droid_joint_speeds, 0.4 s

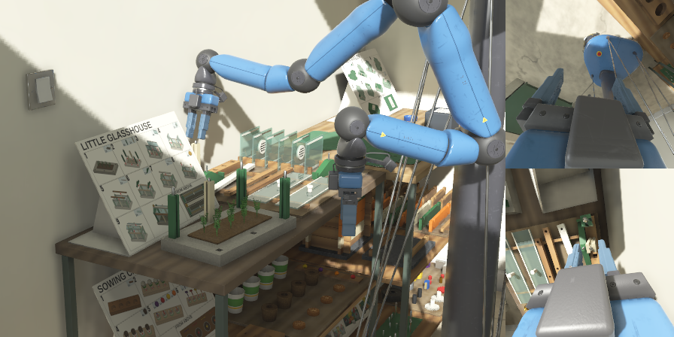R joints 24 40 59 20 -99 -86, 642 -381 171, 14 32 -94, 91 -42 -1, 32. L joints 15 -35 142 0 -107 -15, 211 251 134, 0 0 -100, 0 -100 0, 94. Torso joints 754. Base. Camera 301 1918 734, 7 -96 -28, -100 -7 1

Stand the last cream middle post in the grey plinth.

[0.00, 0.01, -0.07, 0.00, 0.05, -0.04, 0.66, 0.00, 0.00, 0.00, 0.00, 0.00, 0.00, 0.00, 0.000, 0.000, 0.000, 0.000]
